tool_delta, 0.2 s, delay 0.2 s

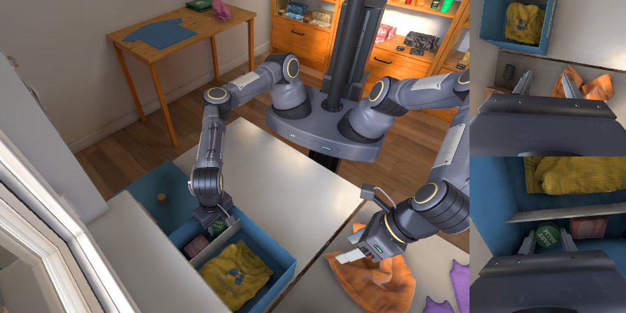R -100 776 443, 1 100 1, -74 1 -68, 47. L 221 613 285, -47 88 11, 62 24 75, 60. Base. Camera 814, -4 72 69, 100 6 0

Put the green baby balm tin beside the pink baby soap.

R499500504500500500495 L500500500 B500500500
